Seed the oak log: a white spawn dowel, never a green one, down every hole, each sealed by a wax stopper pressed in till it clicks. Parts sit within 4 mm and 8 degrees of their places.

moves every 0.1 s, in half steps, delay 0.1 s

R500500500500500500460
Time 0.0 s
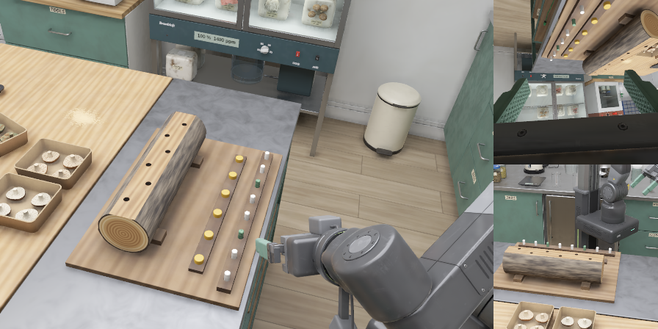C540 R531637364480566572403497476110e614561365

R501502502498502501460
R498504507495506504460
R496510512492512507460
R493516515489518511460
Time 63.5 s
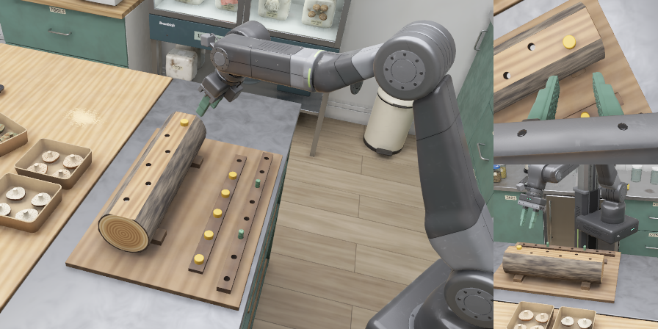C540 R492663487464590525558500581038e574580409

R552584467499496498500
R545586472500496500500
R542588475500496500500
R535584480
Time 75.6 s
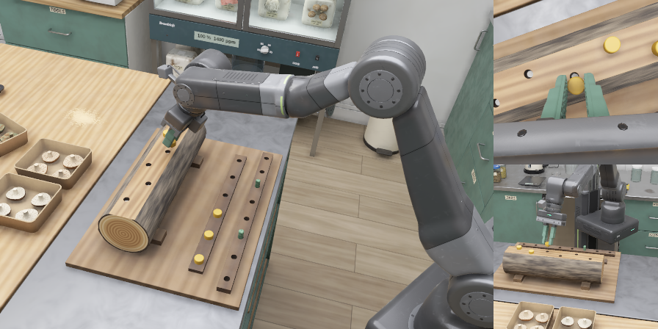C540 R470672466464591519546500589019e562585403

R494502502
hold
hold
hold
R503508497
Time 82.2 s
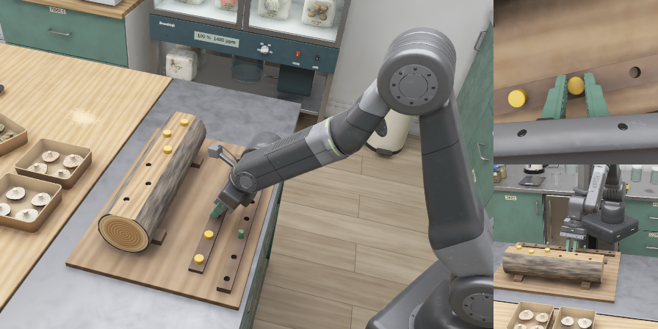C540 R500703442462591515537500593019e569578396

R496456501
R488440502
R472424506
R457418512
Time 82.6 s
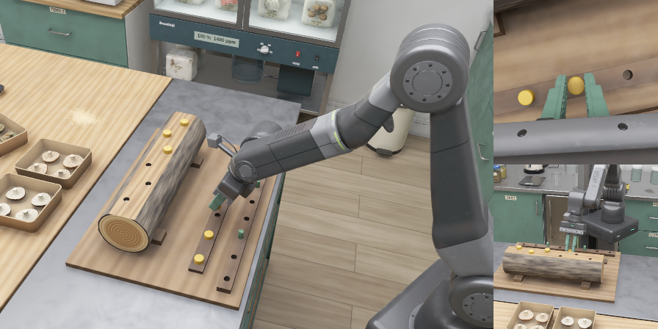C540 R499695442462591515537500593019e574575394

R442422516
R432430517
R422442519
R416450521
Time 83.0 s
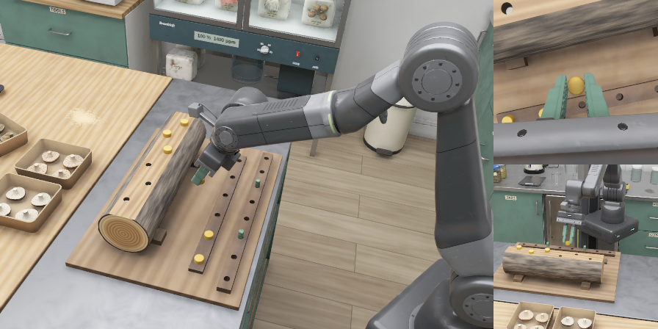C540 R485677446462591515537500593019e572576394

R412466523
R415480524
R426494520
R444502515
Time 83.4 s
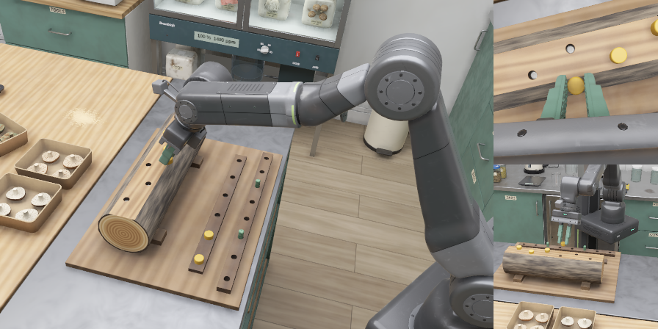C540 R468671451462591515537500593019e564582396

R465506509
R482506505
R494504502
hold
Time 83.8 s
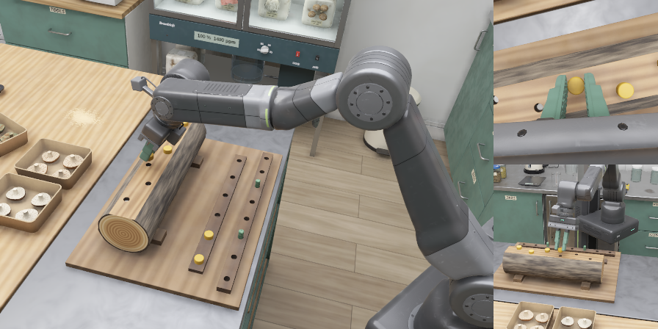C540 R459672453462591515537500593019e557588399

hold
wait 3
R502496499
hold
hold
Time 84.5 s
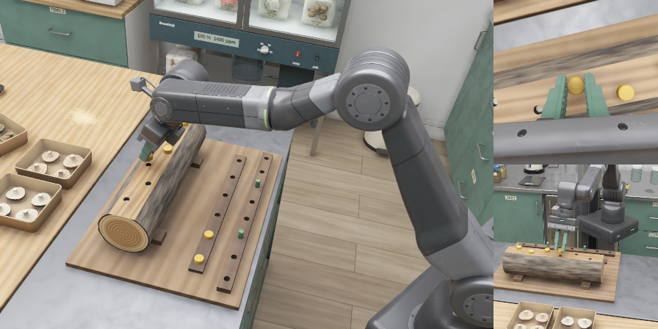C540 R459672453462591515537500593019e556588399

hold
R504508499
R504518499
R502520499
R502518499
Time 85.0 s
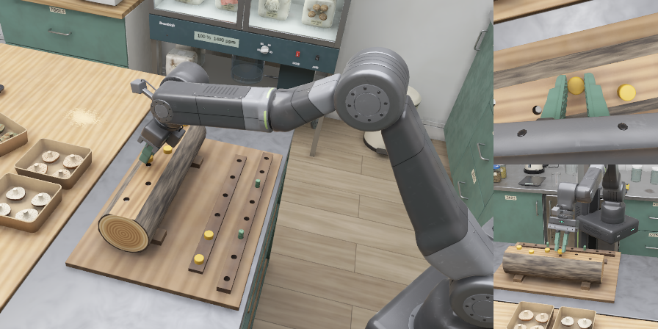C540 R459674453462591515537500593019e556589399

R502522499
R502526499
R502530499
R502540499
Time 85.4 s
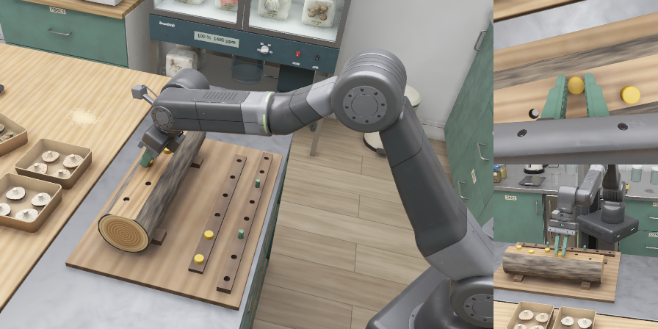C540 R459677454461591516537500593019e555589399

hold
R502538499
hold
hold
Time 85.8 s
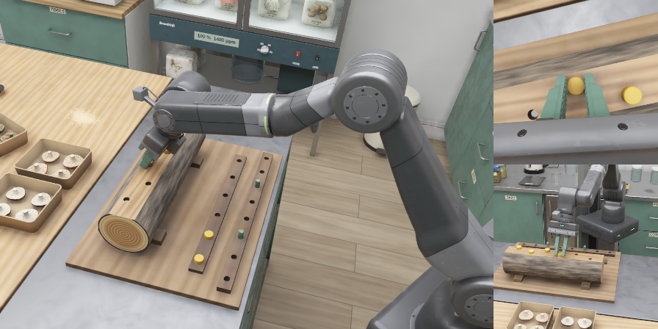C540 R459678453460590516537500593019e555590399

R502520499
R502508499
R503500501
R503494501
hold
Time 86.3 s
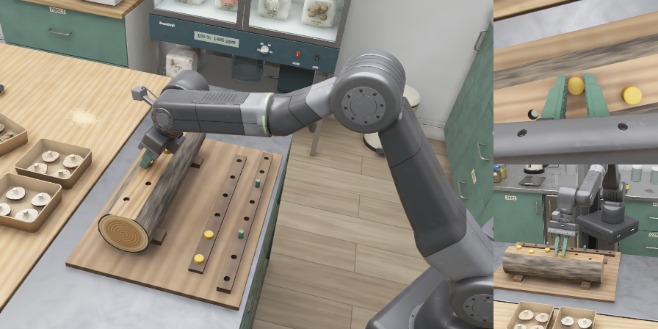C540 R459678453461591515537500593019e555590399

hold
R502492499501500502515
hold
hold
hold
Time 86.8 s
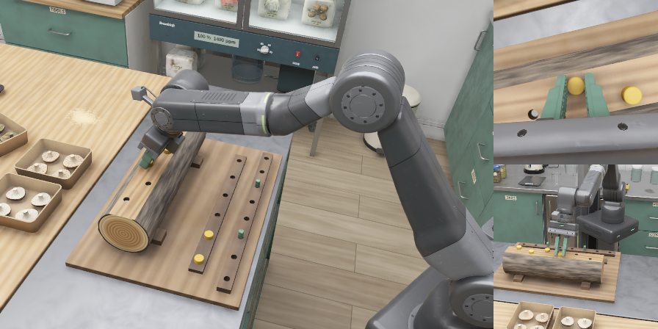C540 R459678453461591515537500593019e555590399

R504498500
hold
R504492499500500500504
R503478497500498500500
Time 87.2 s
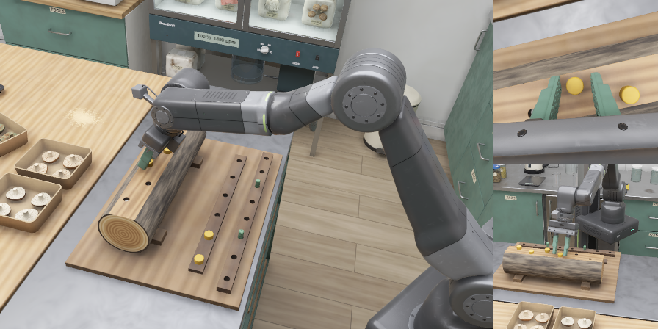C540 R459677454461591515537500593034e555589399

R507458495
R512438491500498500500
R526426479500498500500
R548430463499496498500
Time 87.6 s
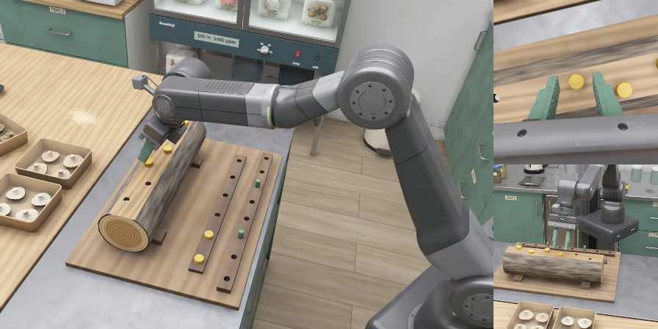C540 R460669453461591515536500593038e558586398

R567456451499496498500
R579496442500496500500
R578534440500496500500
R572556443500496500500
